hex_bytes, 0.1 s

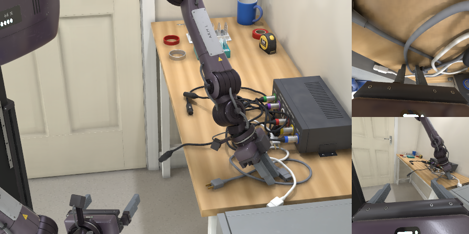R -150 881 998, 28 15 95, 94 -22 -25, 110. L 247 976 1197, 56 79 -27, 43 0 90, 24. Camera 992, 0 55 84, 100 0 0

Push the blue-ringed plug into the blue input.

8008008008008008000007F27FD7AC800800800C86
